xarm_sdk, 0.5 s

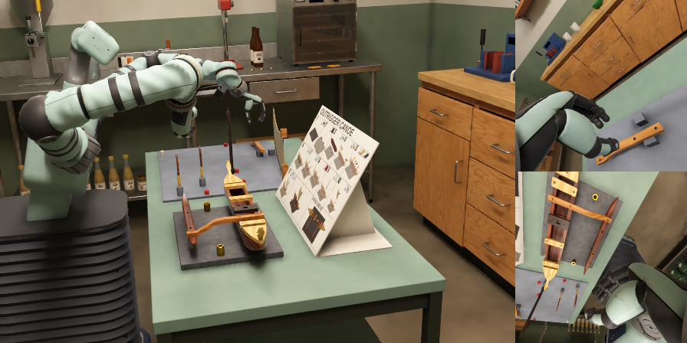R 404 -385 318, 31 93 -20, -42 -5 -90, 20, tips 13 23 105, 20 55 105, 5 56 105. L 681 296 140, 0 0 -100, -96 -29 0, 26, tips 13 -20 105, 20 -59 106, 5 -59 105. Base. Camera 311 -1681 626, 17 93 -32, 98 -20 -5
right.set_servo_cartesian([403.7, -385.2, 318.4, -102.4, 22.2, -23.5])
right.set_gripper_position(211)
right.move_thumb(12.6, 22.9, 104.7)
right.move_index(19.9, 55.2, 105.4)
right.move_middle(5.2, 55.8, 105.4)
left.set_servo_cartesian([680.9, 296.1, 139.8, -180.0, -0.1, -73.4])
left.set_gripper_position(273)
left.move_thumb(12.7, -20.2, 105.0)
left.move_index(20.2, -58.6, 105.6)
left.move_middle(5.3, -58.8, 105.5)
base.move(0.0, 0.0, 0.0)

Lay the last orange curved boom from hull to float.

right.set_servo_cartesian([403.7, -385.1, 318.4, -102.5, 22.2, -23.5])
right.set_gripper_position(212)
right.move_thumb(12.7, 22.9, 104.8)
right.move_middle(5.2, 56.0, 105.5)
left.set_servo_cartesian([692.0, 327.4, 83.7, -179.9, -0.3, -88.1])
left.set_gripper_position(275)
left.move_thumb(12.9, -20.7, 105.1)
left.move_index(20.2, -58.2, 105.6)
left.move_middle(5.3, -58.9, 105.5)
